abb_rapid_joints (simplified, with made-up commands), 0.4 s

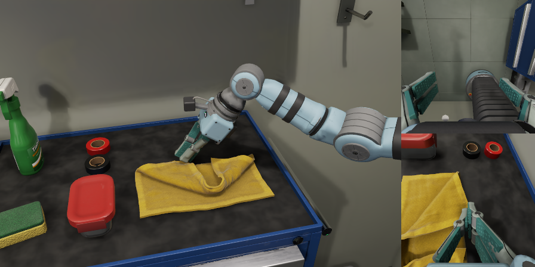R joints 61 45 48 30 -81 157, 549 -586 995, 54 -17 -82, -15 -98 11, 0. L joints 69 0 46 0 -115 0, 552 212 951, 0 0 -100, 0 -100 0, 120. Torso joints 320. Camera 651 81 1496, -17 -82 -55, -98 21 -2
T_ROB_R: MoveAbsJ [60.5,44.8,48.1,29.9,-80.8,156.7], v10, fine, tool0;
T_ROB_R: g_MoveTo 0.0;
T_ROB_L: MoveAbsJ [68.8,0.0,45.9,0.0,-114.7,0.0], v10, fine, tool0;
T_ROB_L: g_MoveTo 120.0;
Set_torso [319.5];

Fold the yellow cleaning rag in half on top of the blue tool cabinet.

T_ROB_R: MoveAbsJ [62.2,44.4,49.0,28.9,-82.9,157.1], v40, fine, tool0;
